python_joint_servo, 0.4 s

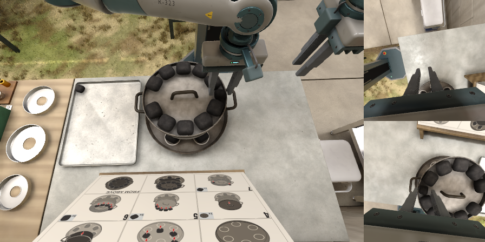R joints 101 29 -94 107 100 -89 77, 567 -100 981, 0 0 -100, 0 -100 0, 43. L joints 97 32 -81 113 -79 100 -8, 528 116 1025, 0 0 -100, 100 -1 0, 27. Torso joints 654. Camera 823 -205 1426, -34 -2 -94, 2 100 -3
right.servo_j([1.771, 0.511, -1.641, 1.859, 1.740, -1.548, 1.342])
right.gripper.move(0.043)
left.servo_j([1.701, 0.561, -1.408, 1.975, -1.382, 1.737, -0.139])
left.gripper.move(0.027)
torso.move(0.654)

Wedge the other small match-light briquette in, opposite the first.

right.servo_j([1.827, 0.757, -1.626, 1.986, 1.782, -1.606, 1.274])
left.servo_j([1.702, 0.561, -1.407, 1.975, -1.381, 1.738, -0.139])
